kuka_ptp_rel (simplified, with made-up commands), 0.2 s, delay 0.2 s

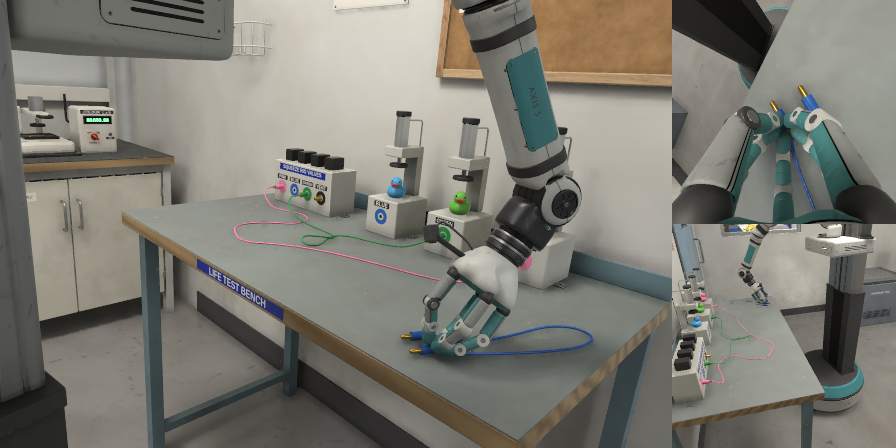R joints 36 82 70 0 62 1, 417 -256 21, -45 33 -83, 66 -50 -56, 14, tips 0 -13 146, 12 -4 146, 10 12 146, -10 12 146, -13 -4 146. Torso joints 895. Base. Camera -188 -505 358, 78 57 -27, 60 -80 7

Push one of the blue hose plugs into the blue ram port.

PTP_REL {A1 0.05, A2 -0.88, A3 0.85, A4 -0.03, A5 0.03, A6 -0.03}
GRIP(0.0)
SET_thumb({thumb_x 0.0, thumb_y 1.5, thumb_z 0.3})
SET_index({index_x -1.5, index_y 0.0, index_z 0.4})
SET_middle({middle_x -0.2, middle_y -1.3, middle_z 0.2})
SET_ring({ring_x 0.6, ring_y -1.1, ring_z 0.9})
SET_little({little_x 1.3, little_y 0.1, little_z 0.2})
